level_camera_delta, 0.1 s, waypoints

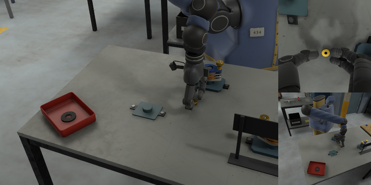R 136 759 948, 0 100 0, 42 -1 91, 31, tips 0 -27 158, 15 26 160, -15 26 160. Base. Camera 773, -5 59 80, 100 8 0

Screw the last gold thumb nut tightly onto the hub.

R501511501500498500499t500500500i500500500m500500500 B500500500
